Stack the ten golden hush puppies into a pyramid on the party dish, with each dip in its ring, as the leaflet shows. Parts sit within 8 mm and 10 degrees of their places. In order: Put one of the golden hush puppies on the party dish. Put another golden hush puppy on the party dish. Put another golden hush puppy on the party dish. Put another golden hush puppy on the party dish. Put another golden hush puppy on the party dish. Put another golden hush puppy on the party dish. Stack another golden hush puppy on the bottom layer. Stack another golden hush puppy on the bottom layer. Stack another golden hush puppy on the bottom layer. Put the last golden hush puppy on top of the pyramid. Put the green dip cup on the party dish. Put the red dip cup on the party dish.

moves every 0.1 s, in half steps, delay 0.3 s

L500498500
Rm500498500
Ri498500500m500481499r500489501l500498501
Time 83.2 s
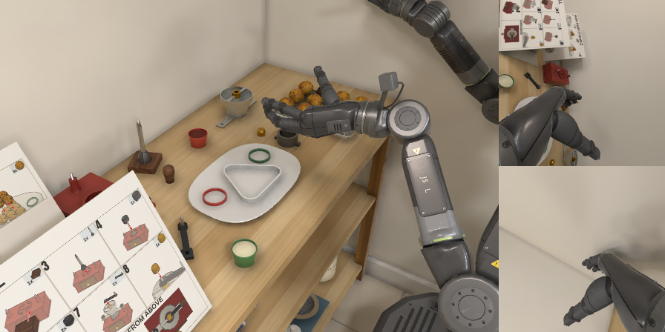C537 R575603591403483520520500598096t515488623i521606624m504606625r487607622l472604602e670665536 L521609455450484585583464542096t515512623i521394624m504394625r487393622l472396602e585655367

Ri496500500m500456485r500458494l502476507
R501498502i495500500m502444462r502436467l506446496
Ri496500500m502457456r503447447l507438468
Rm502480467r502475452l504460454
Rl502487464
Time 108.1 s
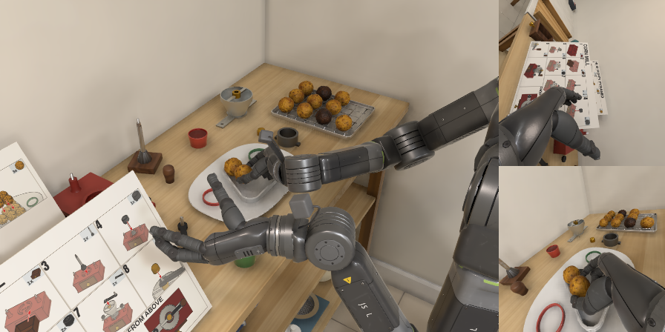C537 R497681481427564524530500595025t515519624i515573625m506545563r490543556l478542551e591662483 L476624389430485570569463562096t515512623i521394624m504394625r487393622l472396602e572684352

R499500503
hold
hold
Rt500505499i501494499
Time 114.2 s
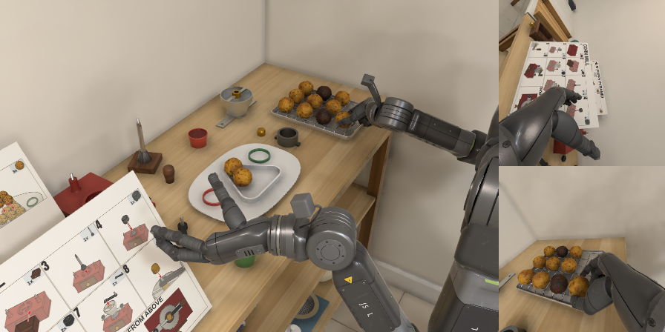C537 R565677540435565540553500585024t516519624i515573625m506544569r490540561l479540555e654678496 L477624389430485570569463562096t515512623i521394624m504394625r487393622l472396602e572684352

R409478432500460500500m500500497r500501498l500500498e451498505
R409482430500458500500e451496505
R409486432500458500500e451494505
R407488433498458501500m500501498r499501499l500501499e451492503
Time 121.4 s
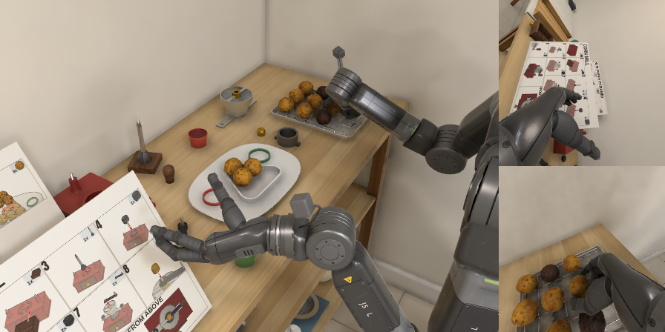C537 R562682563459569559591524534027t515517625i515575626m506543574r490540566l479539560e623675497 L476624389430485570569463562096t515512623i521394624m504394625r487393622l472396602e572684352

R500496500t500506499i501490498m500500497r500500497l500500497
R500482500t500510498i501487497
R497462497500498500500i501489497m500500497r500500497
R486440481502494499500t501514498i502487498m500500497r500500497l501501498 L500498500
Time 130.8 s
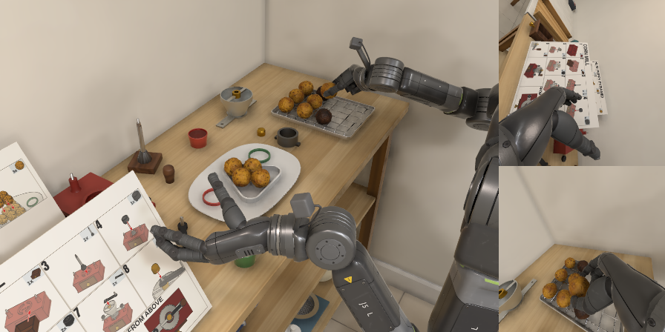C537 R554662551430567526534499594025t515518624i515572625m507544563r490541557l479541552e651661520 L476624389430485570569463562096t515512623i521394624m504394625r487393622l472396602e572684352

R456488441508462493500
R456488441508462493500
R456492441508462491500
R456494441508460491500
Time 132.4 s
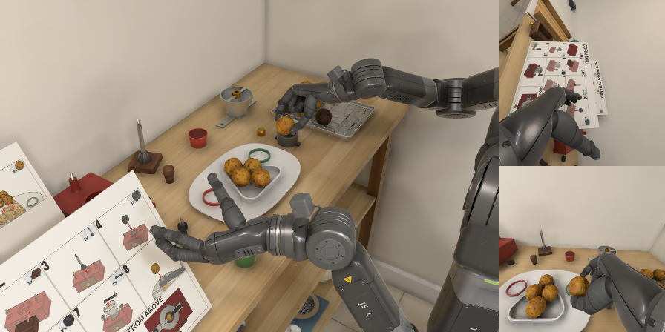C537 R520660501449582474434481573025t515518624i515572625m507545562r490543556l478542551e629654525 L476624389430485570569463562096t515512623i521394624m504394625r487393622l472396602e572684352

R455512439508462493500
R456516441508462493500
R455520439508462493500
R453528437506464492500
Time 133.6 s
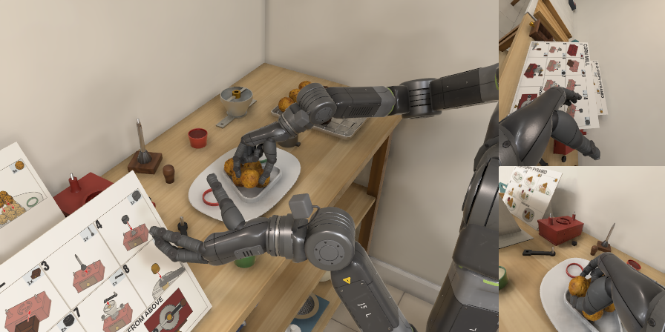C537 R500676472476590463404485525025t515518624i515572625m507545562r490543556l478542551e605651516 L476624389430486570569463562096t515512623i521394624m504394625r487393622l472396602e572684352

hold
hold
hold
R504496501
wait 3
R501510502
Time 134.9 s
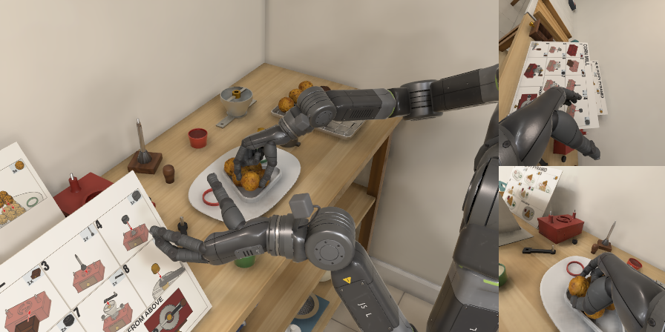C537 R500678472477590463404485525025t515518624i515572625m507545562r490543556l478542551e606653515 L476624389430486570569463562096t515512623i521394624m504394625r487393622l472396602e572684352

R502506499
R503502501
hold
hold
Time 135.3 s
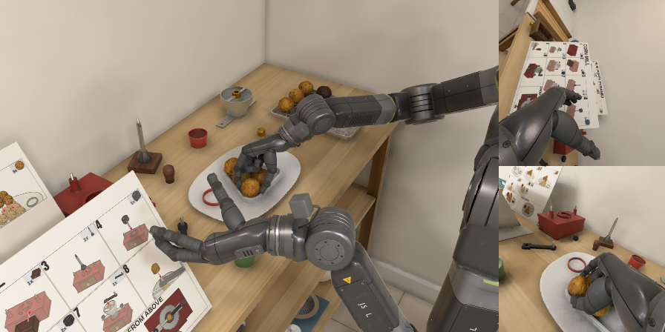C537 R500682472477590463404485525025t515518624i515572625m507545562r490543556l478542551e607654515 L476624389430486570569463562096t515512623i521394624m504394625r487393622l472396602e572684352

R500500500t500505499i501494499
R500498500t499500500i500499500
Rt500499500i500501500
Rt500498500i500502500
Rt500498500i500502500
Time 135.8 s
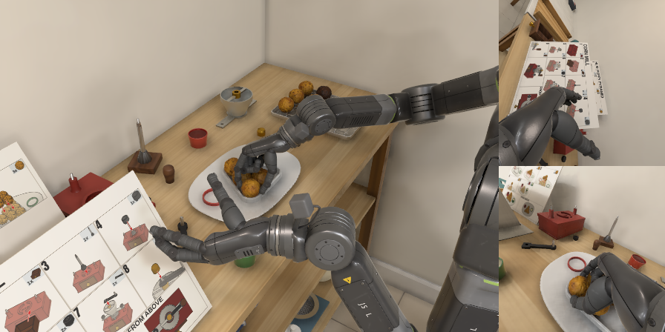C537 R500682472477590463404485525026t515518624i515573625m507545562r490543556l478542551e607654515 L476624389430485570569463562096t515512623i521394624m504394625r487393622l472396602e572684352

Rt500497500i500502500
R503496501t499492500i500509500m500499504r500499504l500499503
R503490501t499488500i500514500m500498507
R501476502t500484500i501517500m500499508r500498507l501498506
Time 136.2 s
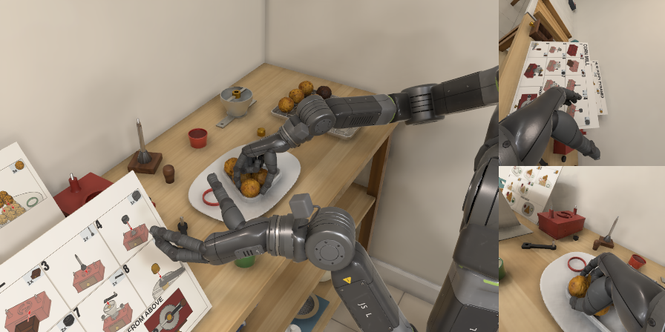C537 R500682472477590463404485525030t515515624i515575625m507545562r490543556l478542551e607654515 L476624389430485570569463562096t515512623i521394624m504394625r487393622l472396602e572684352

R502464508t500484500i500517500m500499507l500499503
R515460535498504501500t500490500m500500505r500500503
R530464568498508501500r500500502l501499503
R540472594494520502500r500500502l501499503
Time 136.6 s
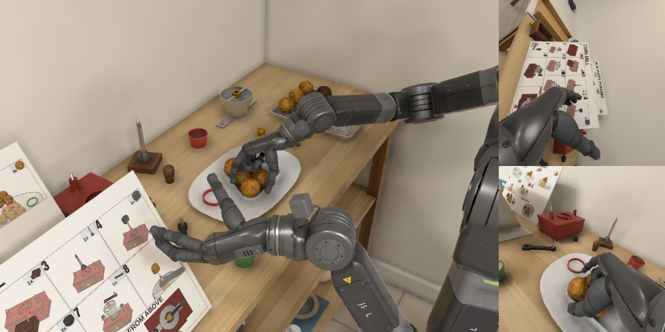C537 R500678472477590463404485525055t515499625i515594626m507543571r490541562l478540556e606653516 L476624389430485570569463562096t515512623i521394624m504394625r487393622l472396602e572684352

R543478602490528503500m500500501r500499503e565490540
R545486603488534502500l500500502
R544486606488536502500l500500501
R545490603488538502500
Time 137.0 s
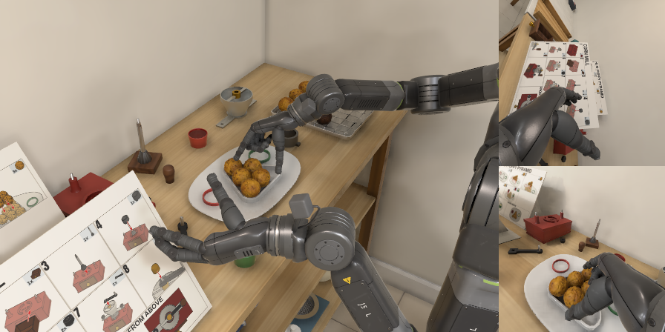C537 R507673488471588463408485537062t515494625i515600626m507543574r490541565l479539559e616651523 L476624389430485570569463562096t515512623i521394624m504394625r487393622l472396602e572684352

R545490603489538504500
R545492603490538503500
R543492604488536502500
R543492604488538502500e549488516
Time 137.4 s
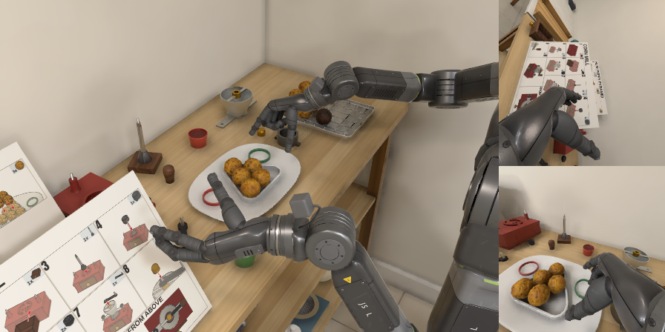C537 R515670509460585465421488560062t515494625i515600626m507543574r490540566l479539560e629650528 L476624389430485570569463562096t515512623i521394624m504394625r487393622l472396602e572684352

R543494602488538502500e546486513
R543496602490538501500e543488509
R543496602490538501500e538490507
R543496602489538504500
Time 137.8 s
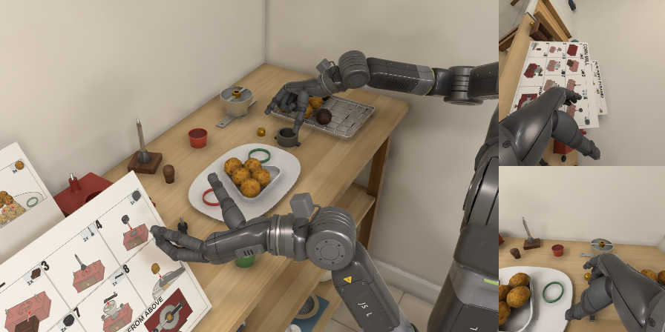C537 R523669529451581469439492579062t515494625i515600626m507543574r490540566l479539560e639648531 L476624389430486570569463562096t515512623i521394624m504394625r487393622l472396602e572684352

R543496602489538504500
R541498602488538502500
R541500602490538501500
R541500602490538501500
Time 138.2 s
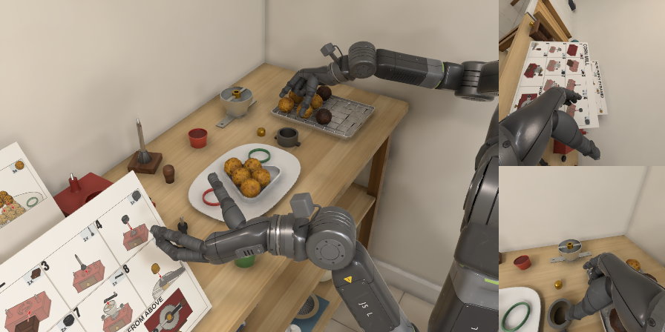C537 R531668550442578477461498592062t515494625i515600626m507543574r490540566l479539560e646647532 L476624390430486570569463562096t515512623i521394624m504394625r487393622l472396602e572684352

R542500600490536503500e509488508
R540502601489536504500
R538504601490534503500
R535508592492526501500
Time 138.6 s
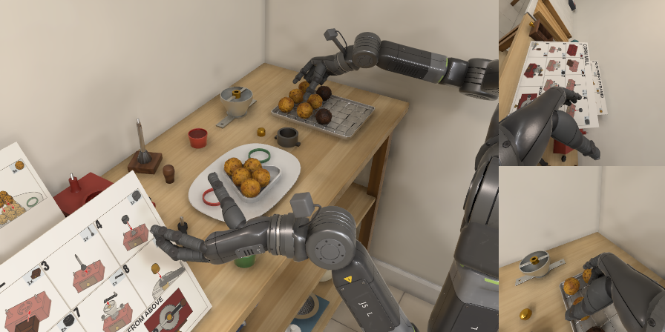C537 R539669571436576486485506599062t515494625i515600626m507543574r490540566l479539560e649645533 L476624390430486570569463562096t515512623i521394624m504394625r487393622l472396602e572684352

R529512577496516499500
R519514553498508501500
R510514532
R504508513
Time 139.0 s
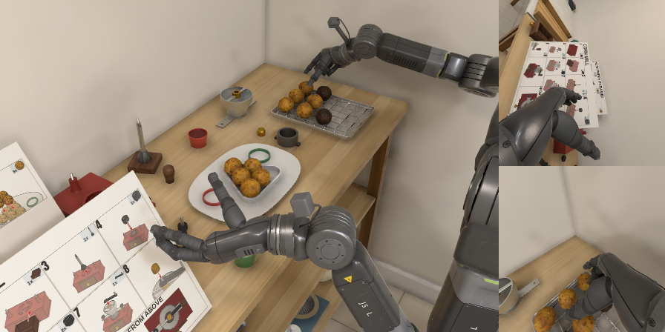C537 R546670589434575493503512599062t515494625i515600626m507543574r490540566l479539560e648644534 L476624390430486570569463562096t515512623i521394624m504394625r487393622l472396602e572684352

R499502504
hold
R499498498
hold
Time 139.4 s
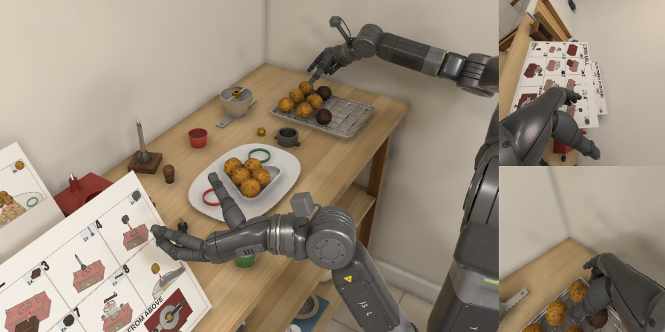C537 R547672594433574494504512599062t515494625i515600626m507543574r490540566l479539560e647644534 L476624390430486570569463562096t515512623i521394624m504394625r487393622l472396602e572684352

hold
hold
R499498496
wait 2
R497498499
hold
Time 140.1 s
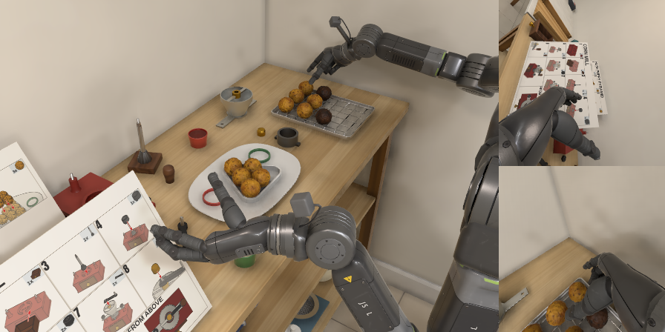C537 R547672594433574494505512599062t515494625i515600626m507543574r490540566l479539560e647644533 L476624390430486570569463562096t515512623i521394624m504394625r487393622l472396602e572684352

hold
R497510499t500504500i500496500
R495524497t500510500i500491500
R491538497t500510500i500490500
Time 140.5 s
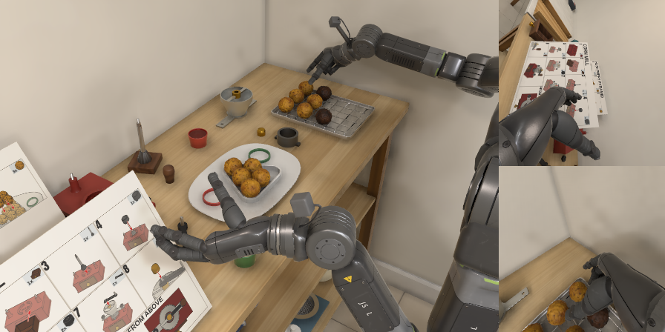C537 R547673594433574494505512599062t515494625i515600626m507543574r490540566l479539560e647644533 L476624390430486570569463562096t515512623i521394624m504394625r487393622l472396602e572684352

R491538497t500510499i500491499
R491534499t500509500i500490500
R496522499t500510500i500490500
R497512499t500511500i500488500
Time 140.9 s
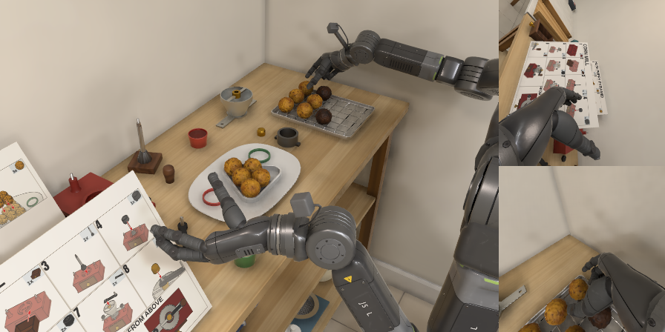C537 R546679594433574494504512599046t515505625i515589626m507543574r490540566l479539560e645646532 L476624390430486570569463562096t515512623i521394624m504394625r487393622l472396602e572684352

Rt500510500i500489500
Rt500509500i500487500
Rt500501500i500499500
Rt501501499i501495499r500500499
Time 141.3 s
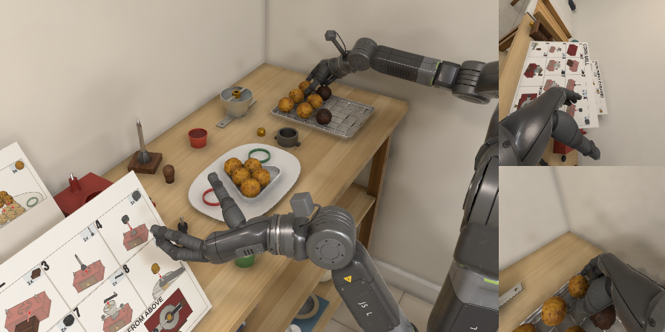C537 R545682594433574494505512599027t515517625i515576626m507543574r490540566l479539560e644648531 L476624390430486570569463562096t515512623i521394624m504394625r487393622l472396602e572684352

R499494498t501506499i502491498m500500497r500500497l500500498
R499480498t501510498i502488497l501500497e502488508
R499460496m500500497r500500497
R495434485t501513498i501488498m500500497r500500497l501501497
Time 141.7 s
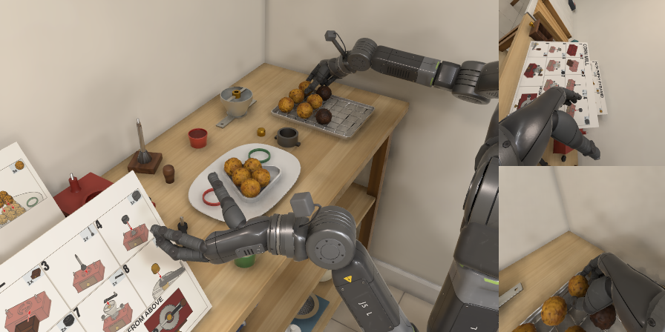C537 R545682594433574494505512599026t515517624i515574626m507543574r490540565l479539559e644648531 L476624390430486570569463562096t515512623i521394624m504394625r487393622l472396602e572684352

R490416468503496501500m500500497r500500497
R481412439503492503500m500500497r500500497l500500498
R475424416503490503500m500500497r500500497l500500498
R470444398501490504500e506500500
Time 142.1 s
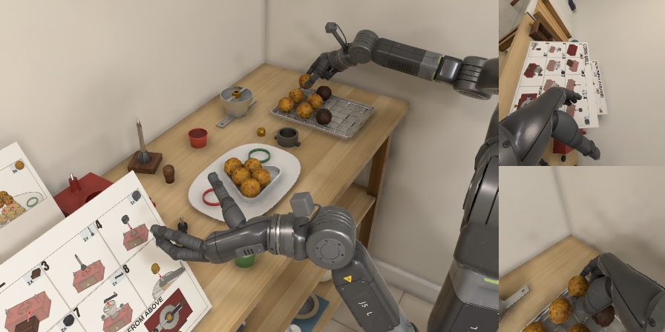C537 R544672591433574494504511599025t515518624i515572625m507543569r490540561l479540555e645644533 L476624390430486570569463562096t515512623i521394624m504394625r487393622l472396602e572684352

R465462391502488506500m500500497r500501497l500501498e501506496
R464478386502488506500e493514492
R463486384504488505500e488522487
R464492386504488505500m500501498r499501499l500501499e481526485
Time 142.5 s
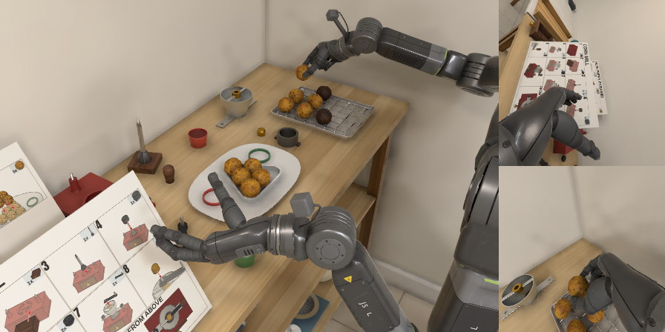C537 R539660573431572491497509600025t515518624i515572625m507543566r490540558l479540553e647644533 L476624390430485570569463562096t515512623i521394624m504394625r487393622l472396602e572684352

R463498384502488506500e476530483
R463504384502488506500e472532477
R466510385504488505500m500501499r500501499l500501499e469534474
R464514386504488505500e465536469
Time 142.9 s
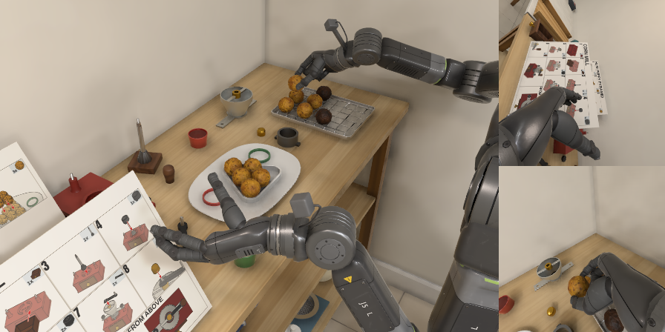C537 R532658550429570487489507599025t515518624i515572625m507544564r490541557l478541552e643649530 L476624390430486570569463562096t515512623i521394624m504394625r487393622l472396602e572684352

R466520385502488506500e462538466
R464522386502488506500e461538462
R465526389502488506500e462540460
R465530389504488505500e463540455
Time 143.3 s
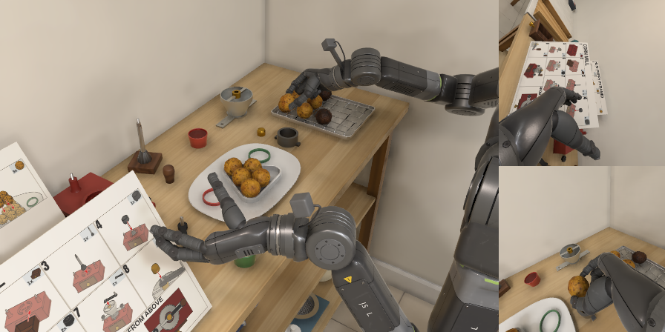C537 R525661527428567483481504598026t515518624i515572625m507545563r490542556l478542551e636656525 L476624389430485570569463562096t515512623i521394624m504394625r487393622l472396602e572684352

R468538393504488505500e466538452
R470544400e470536451
R475550414501494504500
R481552441
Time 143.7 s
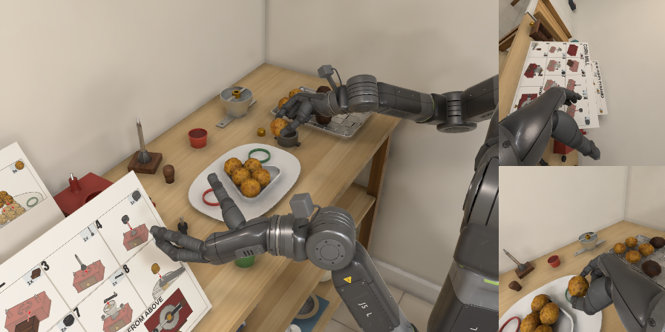C537 R518667505427565479473501596026t515518624i515572625m507545563r490542556l478542551e629664516 L476624389430486570569463562096t515512623i521394624m504394625r487393622l472396602e572684352

R492550467
R496540489
R501532496
R501522502
